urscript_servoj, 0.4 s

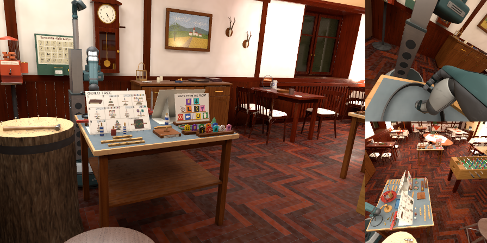R joints 99 70 75 74 -158, -37 -430 819, -21 10 -97, 45 89 0, 19, tips 15 23 124, 16 70 126, 6 44 74. Torso joints 724. Base. Camera -394 -2680 1311, 46 85 -25, 88 -47 5
servoj([1.7330, 1.2252, 1.3032, 1.2922, -2.7600])
rq_move(205)
set_thumb([0.015, 0.023, 0.124])
set_index([0.016, 0.070, 0.126])
set_middle([0.006, 0.044, 0.074])
set_torso([0.724])
set_base([0.000, 0.000, 0.0000])

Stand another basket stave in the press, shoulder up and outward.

servoj([1.7341, 1.2249, 1.3034, 1.2914, -2.7622])
set_middle([0.006, 0.044, 0.073])
set_base([0.100, 0.000, -0.0012])
